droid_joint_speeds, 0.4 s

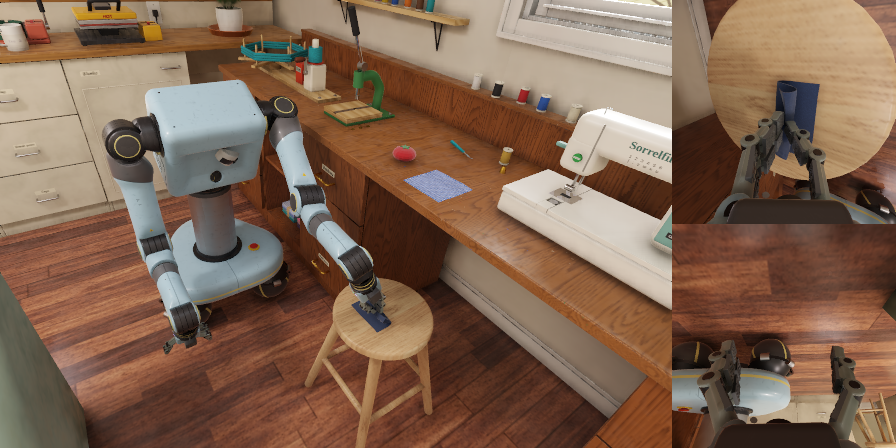R joints 30 0 87 0 -115 0, 412 -242 257, -40 0 -92, 0 -100 0, 104. L joints 83 -11 40 -29 -101 4, 743 220 476, -1 40 -92, 0 -92 -40, 2. Torso joints 34. Camera 1282 -321 1295, -66 47 -58, 55 83 6

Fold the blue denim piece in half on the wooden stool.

[0.00, 0.00, 0.00, 0.00, 0.00, 0.00, 0.00, -0.05, 0.02, 0.03, 0.00, 0.03, -0.01, 0.99, 0.000]
